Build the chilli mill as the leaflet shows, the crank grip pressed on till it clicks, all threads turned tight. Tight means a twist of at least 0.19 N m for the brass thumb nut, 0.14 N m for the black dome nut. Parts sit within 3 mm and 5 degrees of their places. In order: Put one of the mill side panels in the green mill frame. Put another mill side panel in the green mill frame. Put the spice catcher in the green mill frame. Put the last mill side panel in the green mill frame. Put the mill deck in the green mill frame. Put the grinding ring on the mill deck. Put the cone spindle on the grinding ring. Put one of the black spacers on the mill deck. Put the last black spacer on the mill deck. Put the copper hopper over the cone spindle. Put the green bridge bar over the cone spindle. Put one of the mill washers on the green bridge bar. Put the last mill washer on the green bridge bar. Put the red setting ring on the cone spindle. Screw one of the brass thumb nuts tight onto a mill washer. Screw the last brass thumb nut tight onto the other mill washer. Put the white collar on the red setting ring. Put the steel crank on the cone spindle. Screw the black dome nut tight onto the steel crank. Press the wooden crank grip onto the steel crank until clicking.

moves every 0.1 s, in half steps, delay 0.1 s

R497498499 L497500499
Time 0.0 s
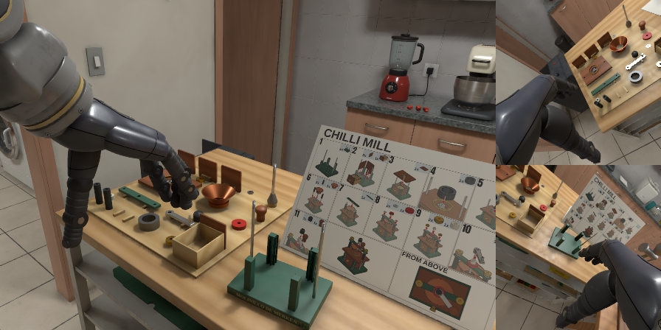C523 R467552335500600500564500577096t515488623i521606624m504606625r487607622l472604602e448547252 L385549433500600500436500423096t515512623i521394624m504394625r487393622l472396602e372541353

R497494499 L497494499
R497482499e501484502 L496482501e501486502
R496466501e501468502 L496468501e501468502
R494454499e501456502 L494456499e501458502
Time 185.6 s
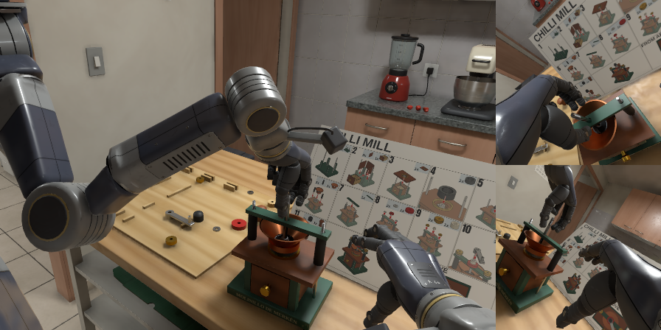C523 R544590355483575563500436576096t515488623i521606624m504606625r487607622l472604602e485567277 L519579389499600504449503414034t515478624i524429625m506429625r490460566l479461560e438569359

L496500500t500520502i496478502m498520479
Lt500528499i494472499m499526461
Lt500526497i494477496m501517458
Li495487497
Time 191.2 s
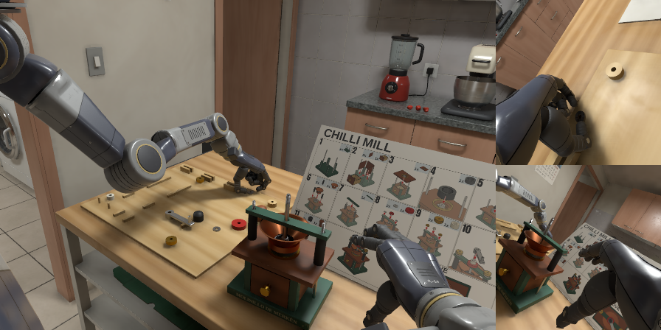C523 R544590356483575563500436577096t515488623i521606624m504606625r487607622l472604602e485567277 L503627487500600500406500466015t517474607i517432607m506456574r490460566l479461560e443574413

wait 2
Li500499501
L499502498
Lt500495500i500504501
L499504498
Li500505500
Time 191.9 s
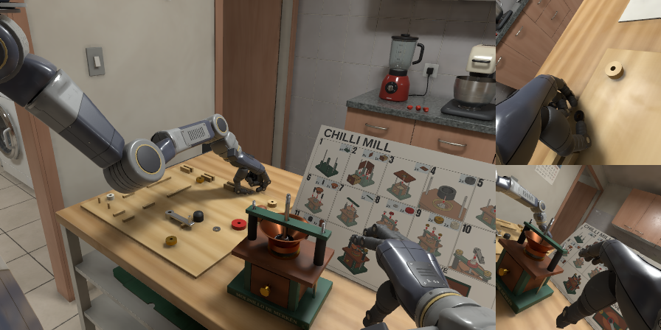C523 R544590355483575563500436576096t515488623i521606624m504606625r487607622l472604602e485567277 L503627487500600500406500466012t517472607i517433608m506456574r490460566l479461560e443574413

Li500505500
Lt500499500
Lt500498500i500504500
Lt500497500i500504500
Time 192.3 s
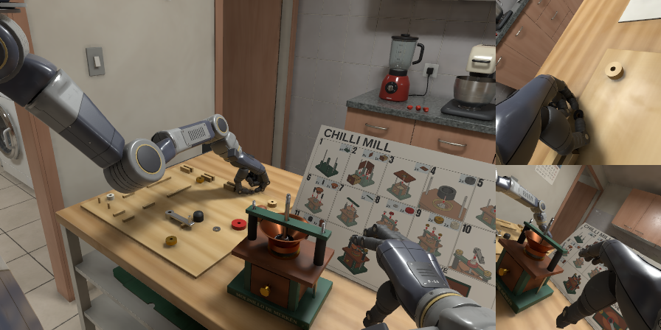C523 R544590355483575563500436576096t515488623i521606624m504606625r487607622l472604602e485567277 L504628487500600500406500466007t517469606i518438607m506457574r490460566l479461560e443574413

Lt500497500i500504500
Lt500501500i500501500l500500499
Lt501498498i501503498m500500498r500500498l500500498
Lm500500497r500500497l501500497
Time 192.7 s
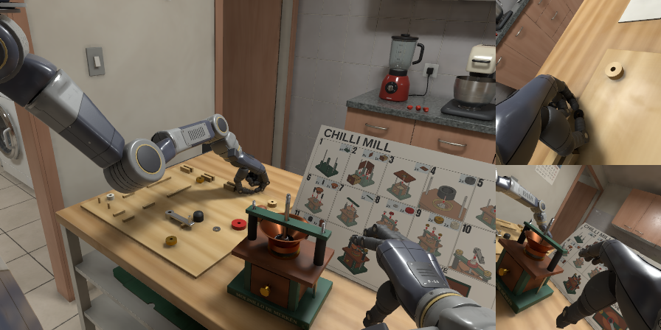C523 R544590355483575563500436576096t515488623i521606624m504606625r487607622l472604602e485567277 L504628487500600500406500466005t517468606i518439608m506457574r490460566l478461560e443574413

Lt500496499i500504499m500500497r500500497
Li500504499m500500497r500500497l501499497
Lt499497499m500500497r500500497
Lm500500497r500500497l500500498
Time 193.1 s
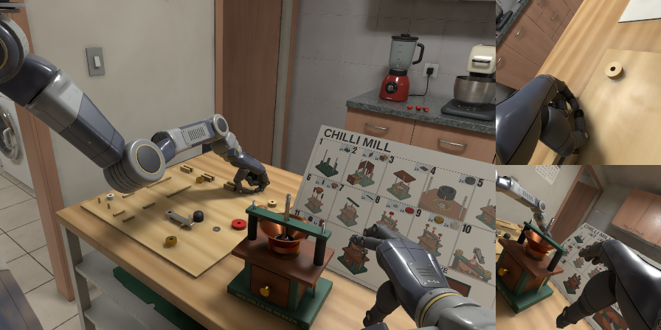C523 R544590355483575563500436576096t515488623i521606624m504606625r487607622l472604602e485567277 L504628487500600500406500466005t518468606i518439607m506457570r490460562l479460556e443574413

L497496499m501500497r500500497l500500498
L497488499
L497476495m500499497r500499498l500499498
L497460483500496500500
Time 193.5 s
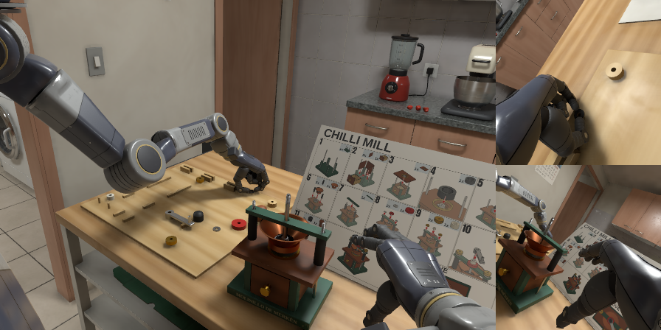C523 R544590356483575563500436577096t515488623i521606624m504606625r487607622l472604602e485567277 L503626487500600500406500466005t517468606i518439608m507456566r490460559l479460554e444574413

L499454463500494500500
L498456440500492500500r499499499
L498456421500490500500
L498456412500488500500
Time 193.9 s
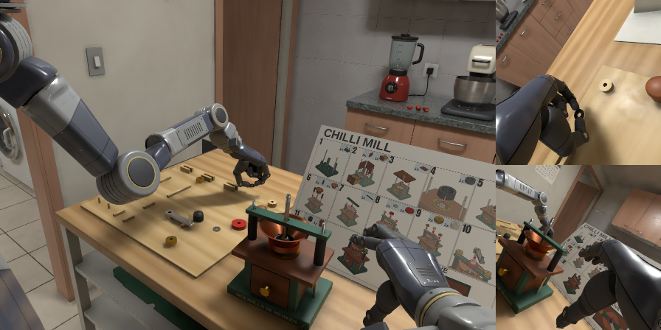C523 R544590356483575563500436577096t515488623i521606624m504606625r487607622l472604602e485567277 L503617477500600500408500461005t517468606i518439608m506456564r490459558l478459553e442577405

L497456411500488500500e476518437
L497456408498488501500e476514442
L498456409498488501500e474512450
L498456409498488501500e474510455
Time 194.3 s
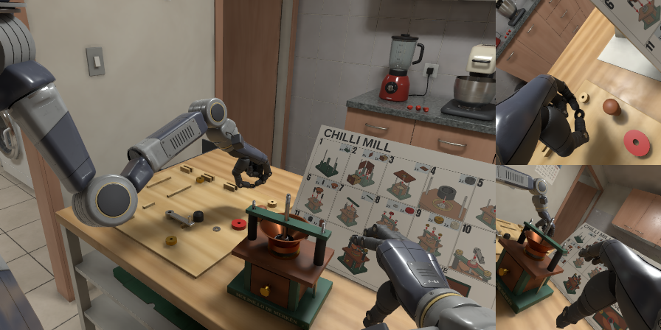C523 R544590355483575563500436576096t515488623i521606624m504606625r487607622l472604602e485567277 L503608460500600500412500453005t517468606i518439608m506456564r490458557l478459553e436582391

L498456409498488501500e478506460
L498456409500488500500e480504463
L497456411500488500500e485500464
L497456411498488501500
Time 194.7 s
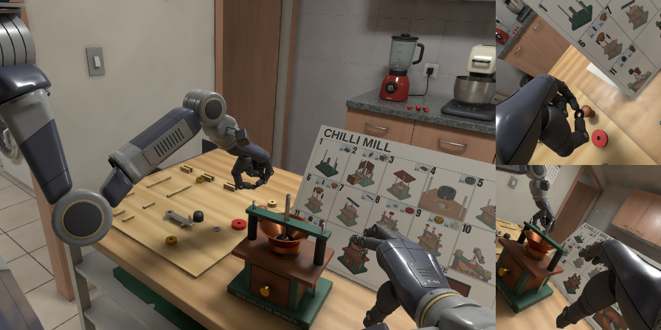C523 R544590355483575563500436576096t515488623i521606624m504606625r487607622l472604602e485567277 L503598440500600501416501445005t517468606i518439608m506456564r490458557l478459553e429584381

L498454409498488501500
L498456409498488501500
L498456412498490501500
L499456414500490500500
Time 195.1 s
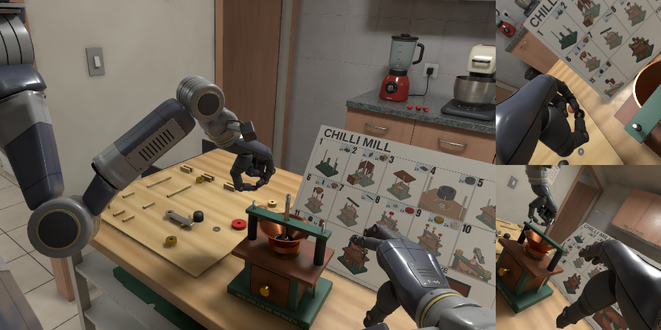C523 R544590355483575563500436576096t515488623i521606624m504606625r487607622l472604602e485567277 L503587417500600500423500436005t517468606i518439608m506456564r490458557l478459553e427583374

L497462422500490500500
L498468436498492501500
L498484454498494501500
L498504473500496500500
